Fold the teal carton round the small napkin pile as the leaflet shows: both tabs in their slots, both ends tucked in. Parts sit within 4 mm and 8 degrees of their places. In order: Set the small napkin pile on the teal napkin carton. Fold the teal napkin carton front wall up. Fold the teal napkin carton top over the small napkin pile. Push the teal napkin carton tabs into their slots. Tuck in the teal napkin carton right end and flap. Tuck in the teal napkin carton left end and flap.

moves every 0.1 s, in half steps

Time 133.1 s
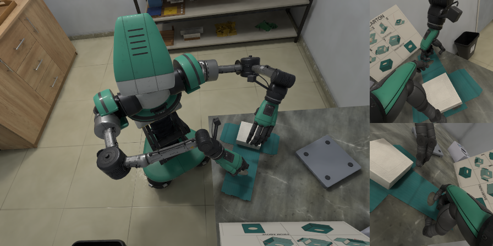C555 R521701329500600500593500464030t516516608i516577608m506543574r490540566l478539559e415665324 L546685363478598503537505593096t515526615i521382617m504382618r487381615l472385594e559686452

Lt500501499i500500499l500501502
Lt500499501
Rm500500501 Ll499500500
Ll500499499
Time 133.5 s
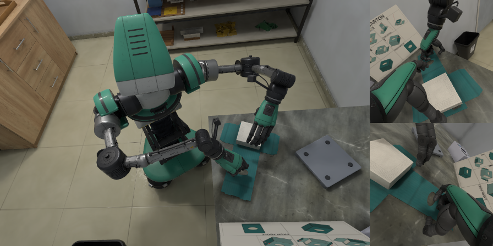C555 R521701329500600500593500464028t516518607i516576608m506543574r490540566l478539559e415665324 L546685363478598503537505593096t515525616i521382616m504382618r487381615l472386595e559686452

hold
hold
L498512501
L499526503
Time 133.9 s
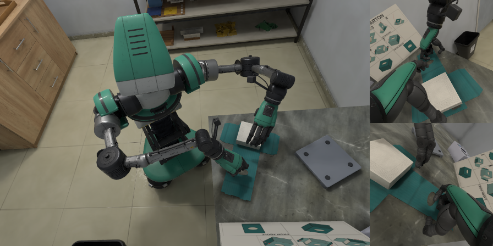C555 R521701329500600500593500464028t516518607i516576608m506543575r490540566l478539559e415665324 L545686363478598503537505593096t515525616i521382616m504382618r487381615l472386595e559686452

L499538503
L499544503
L498542501
L500536500
